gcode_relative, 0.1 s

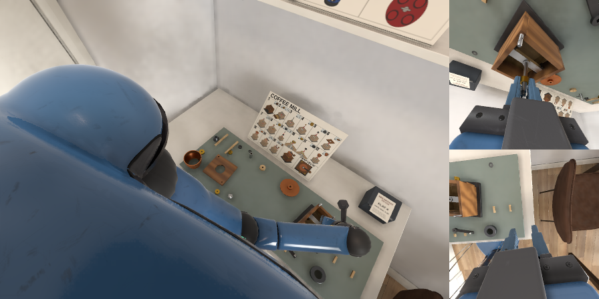R 366 -404 224, 25 2 -97, 9 -100 0, 32. L 478 -135 147, 43 16 -89, -35 94 0, 17. Base. Camera 82 47 932, 40 37 -84, 67 -74 0

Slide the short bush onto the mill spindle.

T2 G91 G1 X0.1 Y0.1 Z-10.6 A0.0 B0.0 C0.0 S11.7
